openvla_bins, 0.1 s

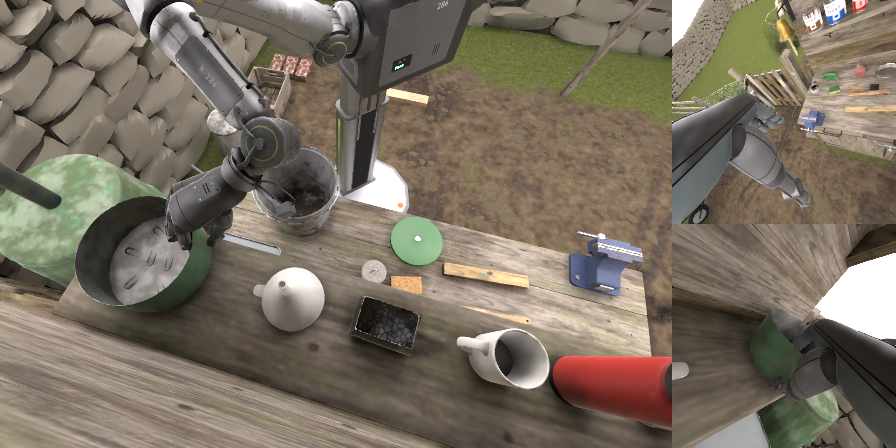R -250 35 568, -31 52 80, -82 27 -50, 9, tips 18 42 148, 25 69 150, 5 68 150, -15 70 145, -32 78 130. L 745 -539 627, 1 39 92, -48 -80 35, 114, tips 18 13 147, 25 -124 148, 5 -124 149, -15 -125 145, -33 -123 122. Camera 1109, -1 -39 -92

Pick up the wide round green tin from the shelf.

128 128 128 128 128 128 0 128 129 128 128 128 128 128 126 128 128 127 128 128 128 128 128 128 128 128 128 128 255 128 128 128 128 128 128 128 128 128 128 128 128 128 128 128
